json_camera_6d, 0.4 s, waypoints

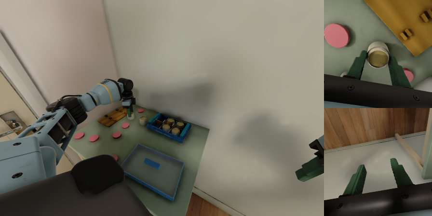R 348 160 235, 6 77 63, -89 -24 39, 50. L -219 36 753, -1 84 54, -1 -54 84, 45. Base. Head 41 32. Camera 802, 0 -85 -53
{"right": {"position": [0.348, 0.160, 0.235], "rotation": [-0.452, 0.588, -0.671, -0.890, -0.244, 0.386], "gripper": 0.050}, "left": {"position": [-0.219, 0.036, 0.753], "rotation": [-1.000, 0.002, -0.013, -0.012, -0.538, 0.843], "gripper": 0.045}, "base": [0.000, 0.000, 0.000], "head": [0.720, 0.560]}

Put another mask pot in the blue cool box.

{"right": {"position": [0.348, 0.160, 0.234], "rotation": [-0.452, 0.588, -0.671, -0.890, -0.244, 0.386], "gripper": 0.050}, "left": {"position": [-0.218, 0.017, 0.741], "rotation": [-1.000, 0.002, -0.014, -0.013, -0.538, 0.843], "gripper": 0.035}, "base": [0.000, 0.000, 0.000], "head": [0.721, 0.560]}
